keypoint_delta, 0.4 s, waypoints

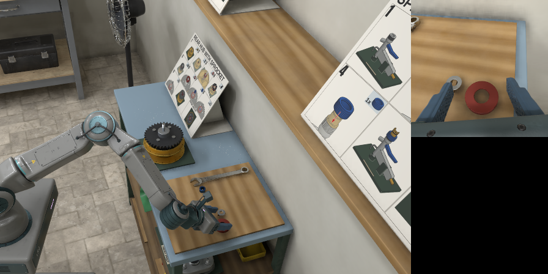R 101 1177 929, 68 60 43, 55 -2 -83, 72. Base. Camera 2067, 3 66 75, 100 -4 0

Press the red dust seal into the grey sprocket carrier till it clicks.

R504517503501500499501500499
